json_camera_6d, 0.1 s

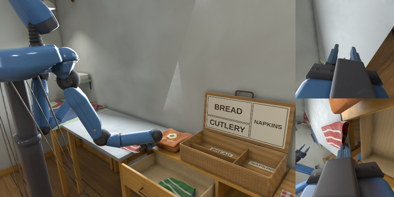R -33 321 1440, -38 44 81, 49 84 -23, 3. L -463 136 1750, 46 66 59, -55 74 -39, 40. Base. Camera 1547, -7 -96 -27
{"right": {"position": [-0.033, 0.321, 1.440], "rotation": [0.785, -0.311, 0.536, 0.490, 0.841, -0.229], "gripper": 0.003}, "left": {"position": [-0.463, 0.136, 1.750], "rotation": [0.692, 0.149, -0.706, -0.554, 0.737, -0.388], "gripper": 0.040}, "base": [0.000, 0.000, 0.000]}

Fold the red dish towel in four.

{"right": {"position": [-0.022, 0.307, 1.420], "rotation": [0.787, -0.331, 0.520, 0.523, 0.806, -0.278], "gripper": 0.000}, "left": {"position": [-0.463, 0.136, 1.750], "rotation": [0.692, 0.150, -0.706, -0.554, 0.737, -0.388], "gripper": 0.040}, "base": [0.000, 0.000, 0.000]}
